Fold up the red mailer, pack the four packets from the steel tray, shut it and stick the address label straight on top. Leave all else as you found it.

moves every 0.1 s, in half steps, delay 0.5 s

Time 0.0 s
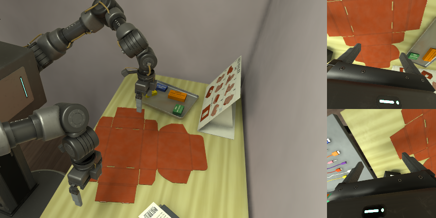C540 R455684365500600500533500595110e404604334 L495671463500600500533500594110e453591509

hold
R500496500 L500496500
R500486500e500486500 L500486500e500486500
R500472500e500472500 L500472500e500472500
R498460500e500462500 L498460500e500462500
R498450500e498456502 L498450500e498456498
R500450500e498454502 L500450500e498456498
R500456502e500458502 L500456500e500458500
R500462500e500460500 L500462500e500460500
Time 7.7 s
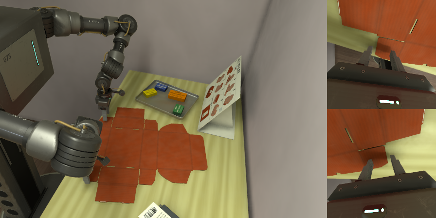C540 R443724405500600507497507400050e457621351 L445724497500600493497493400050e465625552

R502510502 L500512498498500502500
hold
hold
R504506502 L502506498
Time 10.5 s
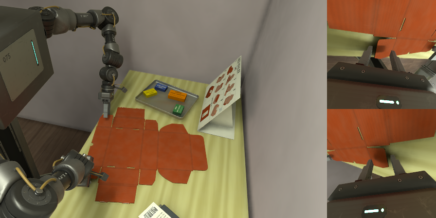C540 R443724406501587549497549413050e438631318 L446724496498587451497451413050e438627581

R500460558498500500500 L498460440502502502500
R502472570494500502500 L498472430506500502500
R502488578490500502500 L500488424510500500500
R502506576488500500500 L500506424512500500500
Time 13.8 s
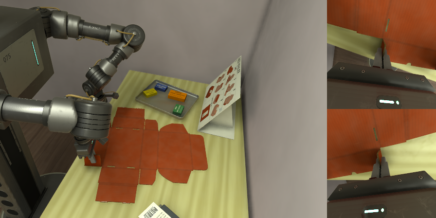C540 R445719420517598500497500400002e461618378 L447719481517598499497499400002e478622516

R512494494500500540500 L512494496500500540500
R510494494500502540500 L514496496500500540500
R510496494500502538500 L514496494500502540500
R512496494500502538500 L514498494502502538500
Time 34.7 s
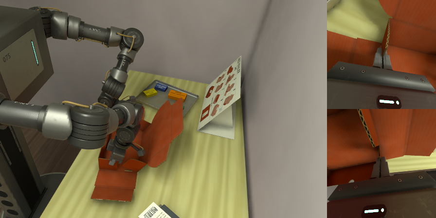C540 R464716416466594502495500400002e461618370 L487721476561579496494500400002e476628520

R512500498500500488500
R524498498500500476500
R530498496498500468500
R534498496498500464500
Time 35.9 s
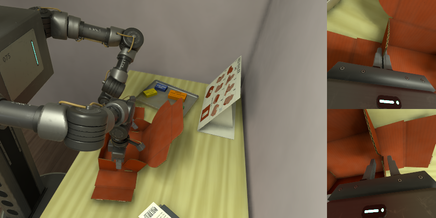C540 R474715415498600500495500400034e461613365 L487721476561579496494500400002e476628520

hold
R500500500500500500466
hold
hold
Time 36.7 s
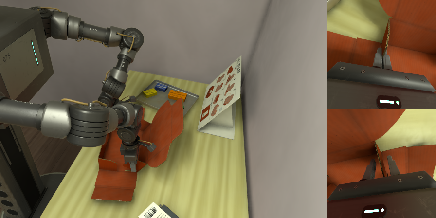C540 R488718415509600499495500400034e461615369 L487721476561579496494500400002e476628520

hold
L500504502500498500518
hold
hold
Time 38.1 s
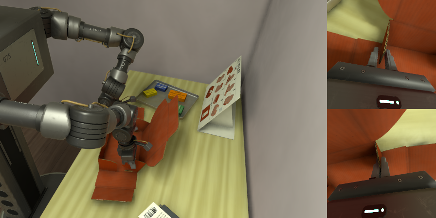C540 R487719415520598499495500400002e461615367 L487721476561579497495500400020e476628520

R494510500498498468500e494546514
R496508500498498476500e494544504
R498504498
hold
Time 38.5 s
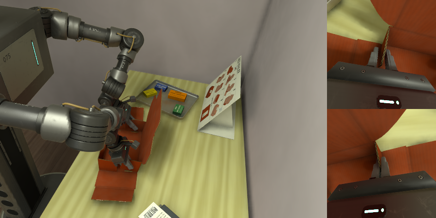C540 R485720415542591498495500400002e461619368 L487721476561579497495500400020e476628520

hold
L482482498500500508500
L464458498500498518500e510460482
L454442498500496522500e520426470
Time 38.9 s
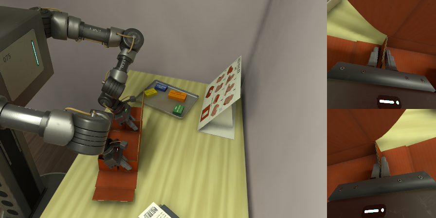C540 R483721415560580497495500400002e460626370 L486721476561579497495500400020e476628520

L450436498500496526500e514410472
L450438500502498526500e510408478
L456446506500498524489e506414494
L470468536492498518500e490450574
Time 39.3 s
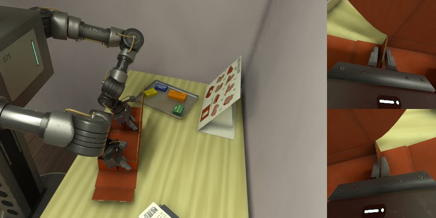C540 R483721415560580497495500400002e460626370 L485720476559581497495500400020e476627519

L484490568482500512500e461492672
L492504588476500510500e425516726
R502502504500500496500 L494510592474500510500
R502502502 L496514590476502512500
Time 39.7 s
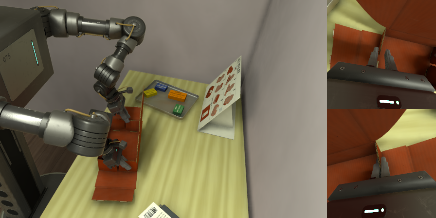C540 R483721415560580497495500400002e460627370 L475707476545589498497499400020e479611514

L500522594478504512500
L502532594480506512500
L502542594480506514500
L504544590482504514500
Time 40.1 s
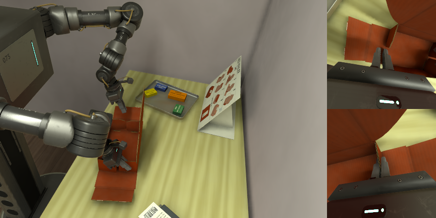C540 R483721415560580497495500400002e460627370 L471704488535593489498489401008e472606543

L504540580484504512500
L502540552486504510500
L500542516490502504500
L500542492494500500500
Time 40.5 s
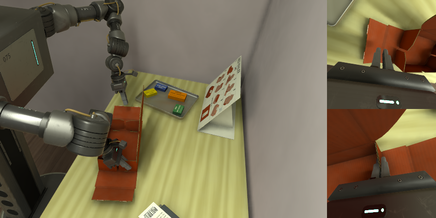C540 R483721415560580497495500400002e460627370 L471709507526593474498474404008e443613580

L500542488494498500500
L500530492
L500514496498500500500
hold
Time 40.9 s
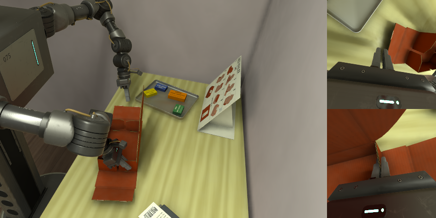C540 R483721415560580497495500400002e460627370 L471718524516591462498462408008e430616589

hold
L500498500
hold
hold
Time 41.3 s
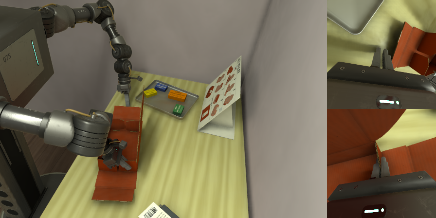C540 R483721415560580497495500400002e460627370 L472726522516589458498458409008e432620587

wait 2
L502496476486500500500
L502496452474500500500
L500496442470500500500
L500498440472500500500
L500500438476500500500e516522486
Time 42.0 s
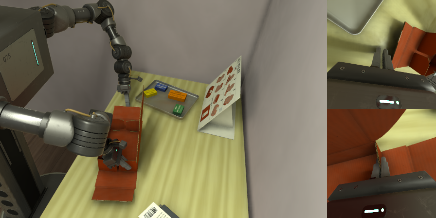C540 R483721415560580497495500400002e460627370 L472726522516589458498458409008e432620587

L500498434476500500500e520520484
L502490440478500500500
L502480462482500500540
L500480486484500500540
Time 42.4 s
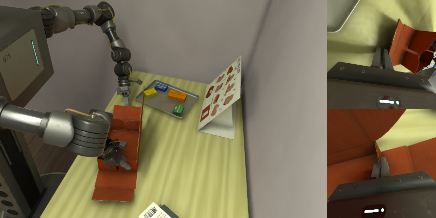C540 R483721415559580497495500400002e460626370 L472725513516581444498443418007e432623586

L500492498486500498540
L500490492488500498540
L502478474488500500537
L502472462
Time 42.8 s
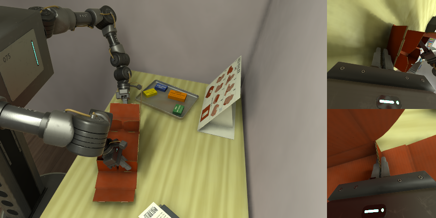C540 R483721415559580497495500400002e460627370 L471723502515571431499430428007e435627584

L500472454496500500500
L500470444498500500500
L498468434
L500466426504500500500
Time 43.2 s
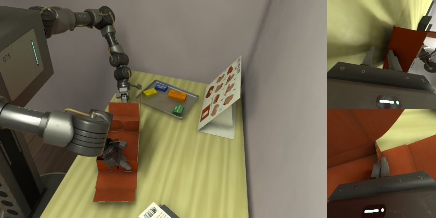C540 R483721415560580497495500400002e460626370 L471720500516563424499423436045e433628585

L500470428508500498500e542496472
L504486432522496496500
L508504442536492492500
L510516458546492490500
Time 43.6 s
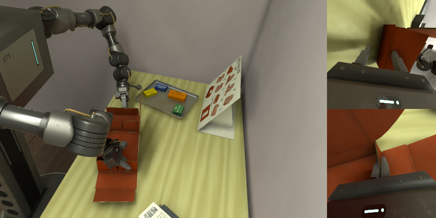C540 R483721415560580497495500400002e460626370 L471713490516560422499421439060e435628584

L510526474550492488495
L512528488552492488500
L512528500554494486500e593476376
L514528508554494484500e595466350
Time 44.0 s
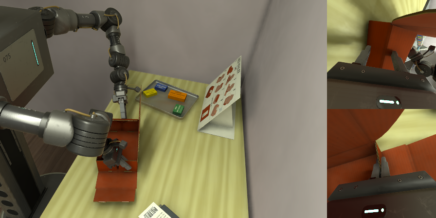C540 R483721415560580497495500400002e460626370 L471709476519568429499428430060e443627577

L514530514554494484491e585474328
L516534522550496484500e559494332
L516536528544498484482e529524362
L510526530530498490500e512528426
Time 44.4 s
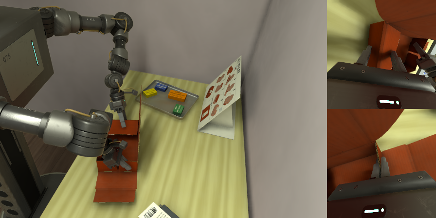C540 R483721415559580497495500400002e460626370 L473714471529586458498457410055e459626561

L506514526514498496475
L502512520
L502512514
L502516504
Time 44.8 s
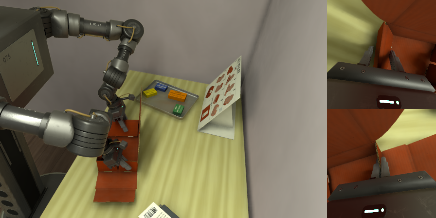C540 R483721415559581497495500400002e460627370 L475720473541591490497491400039e475622529

hold
hold
L500514502502502502497
hold
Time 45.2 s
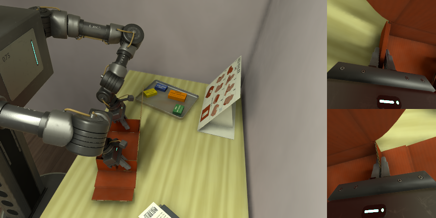C540 R483721416559581498496500400002e460626370 L476721476544590496498497400010e476624522

hold
hold
hold
L500520504510502502500
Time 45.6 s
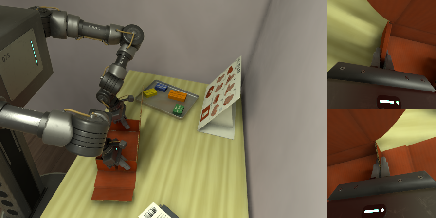C540 R482721415559581497496500400002e460626370 L476721476544590499498499400009e477624519

L500524506520502502500
L500530506522502502500e502514432
L502534506522500502509e502514430
L502542510524498502500e500518422
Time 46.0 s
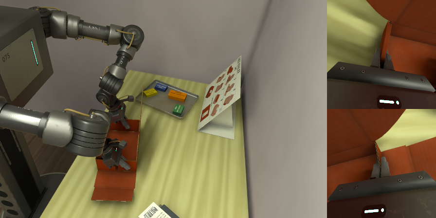C540 R482721415559581497496500400002e460626370 L476721476544590500498500400009e477624518

L502546510524498502509e498522424
R504504498500500500500 L504502498496500502509e498502514
L506504502498500502509e498498502
L510506506506500500497e500498484
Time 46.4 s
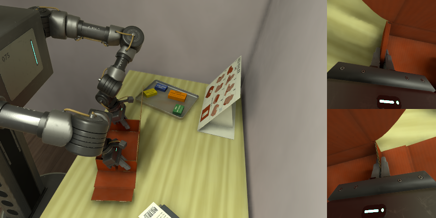C540 R482721415559581497495500400002e460626370 L476721476545589504497506400010e478624514

hold
R500504498
R500504500500500500500 L500502504504498500509
L500504506504498500509
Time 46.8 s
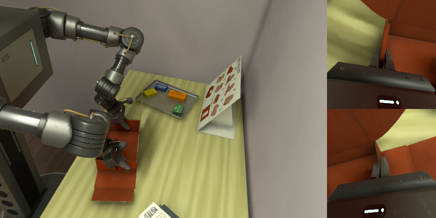C540 R483721415559581498495501400002e460626370 L477721476545589506497508400014e478622508

L502502504
R500504498500500500518 L502502502504500500512
hold
L500502502504500500500
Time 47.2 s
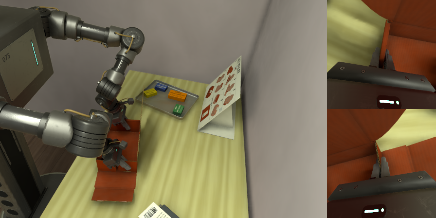C540 R483721415559581498495500400002e460626369 L477721476545589507496510401013e478622508

hold
hold
hold
R492490500500500504500 L498502498494498502496
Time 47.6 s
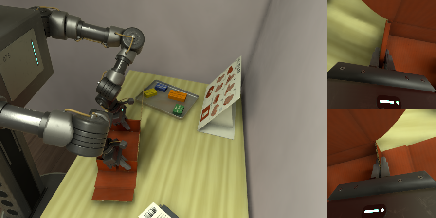C540 R483721415559581498495500400002e460626370 L477721476545589508497510401013e478622507

R478470498500498510500 L494508498482498502500
R466450500500498516500 L494508500480498502500
R458438502500498522500
R456438500500498522500 L500500500496500500500
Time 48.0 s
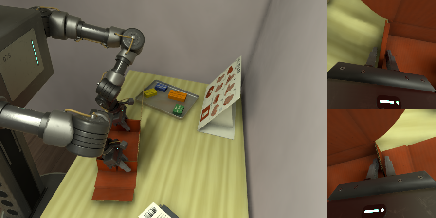C540 R483722415558581497495500400020e460626369 L477722477545589509497512401025e478622506

R460442496500498522500e506422500
R468460476504498518489e502432472
R480480448514498514500e488468398
R488500420522500510500e465506336 L498500500500500500486
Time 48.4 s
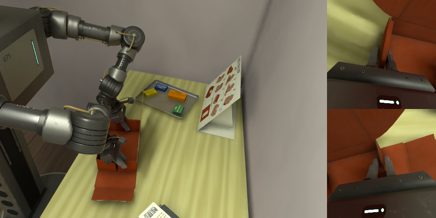C540 R478714415551586498496500400020e461621368 L476723477544590501498502400021e478623515

R494506402528500510500e433524302
R494516396528498512500e407536302
R496524400524496512500e397534330
R500532408520496512500
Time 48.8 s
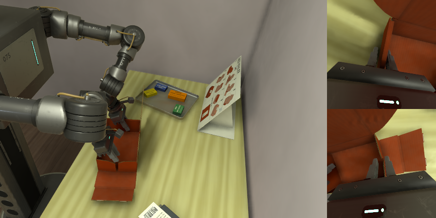C540 R470704412539592502498503400017e461607365 L476723477544590500498501400021e477624517

R500542408518496514500
R502544410518496514500
R502542416518496514500
R500542438514496510500
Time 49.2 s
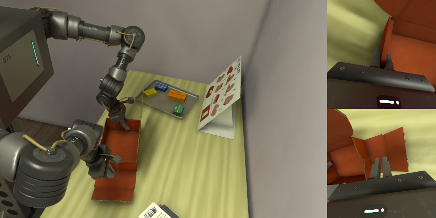C540 R468706392532593519498521402008e448611328 L476723476544590500498501400009e477624516

R500540478510498504500
R500542506506500502500
R500542514506500500500
R500534510
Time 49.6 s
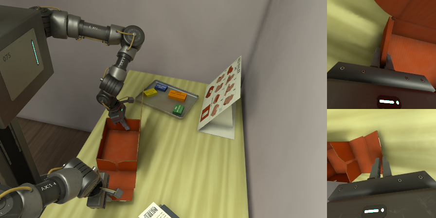C540 R468714373522592533498534406008e429617305 L476723476543590500498501400009e477624517

R500516504502500500500
hold
hold
hold
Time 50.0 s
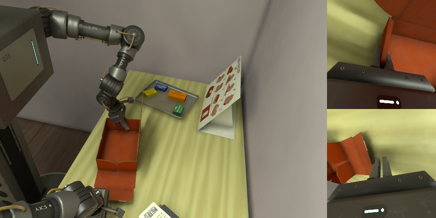C540 R468723368518590540498541409008e423623302 L476723476543590500498501400009e477624517

hold
hold
L500502502
hold
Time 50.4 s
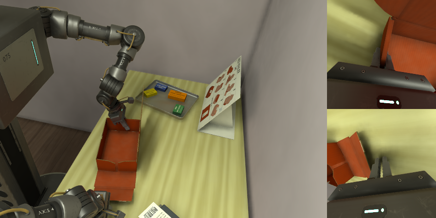C540 R468727369518589541498542409008e424626303 L476723476543590500498501400009e477624517

hold
R500500500
hold
R500500512508500500500e500502500
R500496536520498500500e496514500
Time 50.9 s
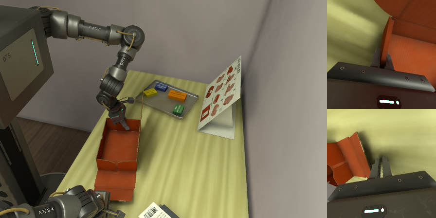C540 R468727369518589541498542409008e424626303 L476723476543590500498501400009e477624517

R500494554528498498500e496520502
R500498562528500498500e498526506
R500498562526500500500e500532510
R500500562526500500500e500534512
R498496564524498500500e504530514
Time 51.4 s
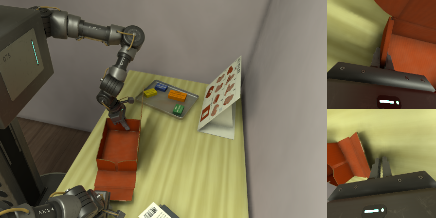C540 R468727370518589543498544410008e424626303 L476723477543590500498501400009e477624517

R500486550520500500500
R502476524518500500540
R500488506516500500540
R498494506514500500540
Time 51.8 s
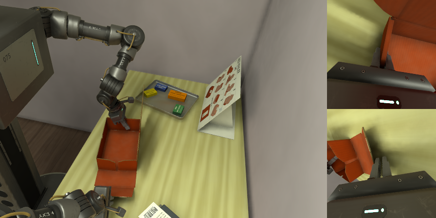C540 R469725381519579559499560420007e423631303 L476723478543590501498502400009e477624518

R498484518512500500540
R500474532510500500531 L500500496
R500472542506500500500
R500470552
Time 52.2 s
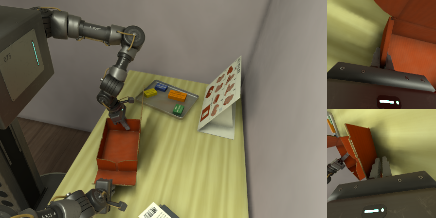C540 R469722390518568571499572431008e422635305 L476723477543590500498501400009e477624517

R500468562500500500500
R500468570498500500500
R500468572496502498500
R502476570486504496500e548490542
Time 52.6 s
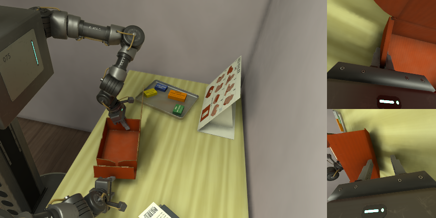C540 R469719393518562577499578437058e421636304 L476723477543590500498501400009e477624517

R506494562470506494500e564480558
R508510550458508492500e574476574
R510522534452508490500e576474586
R510528516448508488495e574472598
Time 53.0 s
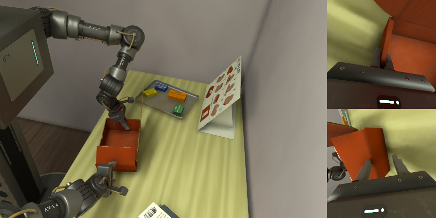C540 R469712405518561577499579439060e425636308 L476723477543590500498501400009e477624517

R512526504446506486500e572468612
R512528496446506484500e569466624
R514530492448506484500
R514532482448506484491
